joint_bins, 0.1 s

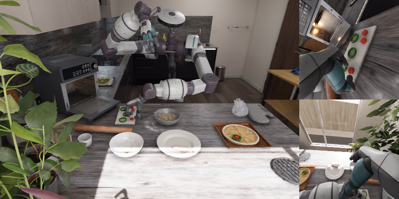R joints 110 29 -53 100 74 -96 73, 696 19 533, -6 39 -92, 100 1 -6, 119, tips 21 -14 152, 30 130 154, 6 130 155. L joints 86 23 -80 86 82 -50 -51, 739 -134 29, 35 -6 -94, 20 98 1, 21, tips 24 -29 133, 25 -87 135, 9 -54 93. Torso joints 519. Base. Camera 1805 331 737, -86 -27 -43, -30 96 0

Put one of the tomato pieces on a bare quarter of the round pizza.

128 128 128 128 128 128 128 255 128 128 128 128 128 128 128 128 128 127 128 128 127 127 129 127 45 128 128 128 128 128 128 128 128 128 128 128 128 128
